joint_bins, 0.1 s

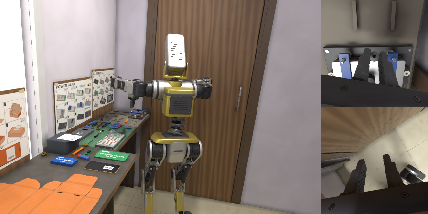R joints 96 30 -97 123 -103 101 -46, 384 -125 124, 28 -27 -92, -68 -74 1, 31. L joints 90 32 -96 71 -96 84 -86, 567 216 79, 9 10 -99, 81 -59 1, 16. Torso joints 366. Base. Camera -1261 397 515, 95 -23 -23, -22 -97 7

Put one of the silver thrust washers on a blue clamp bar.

128 128 128 128 128 128 128 71 129 118 125 121 121 128 128 23 128 128 128 128
